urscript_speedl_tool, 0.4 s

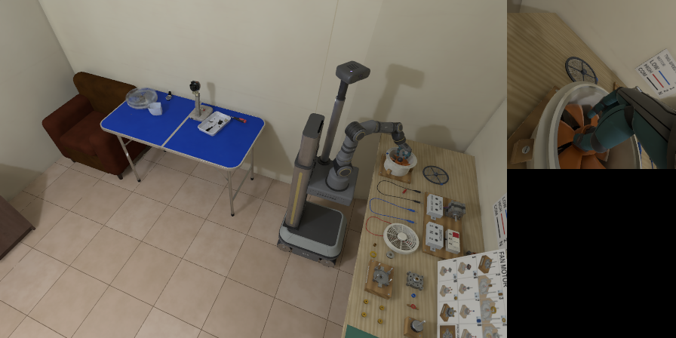R 924 1324 1268, 0 100 -1, 84 0 -55, 20, tips 14 17 104, 13 62 105, 5 37 62. Base. Camera 1421, 0 75 66, 100 0 0

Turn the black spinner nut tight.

speedl(in_tool([-0.032, -0.003, 0.000, 0.00, 0.00, 0.00]), a=5)
rq_move(192)
set_thumb([-0.006, -0.003, 0.000])
set_index([0.000, 0.000, 0.000])
set_middle([0.000, 0.000, 0.000])
set_base([0.000, 0.000, 0.000])
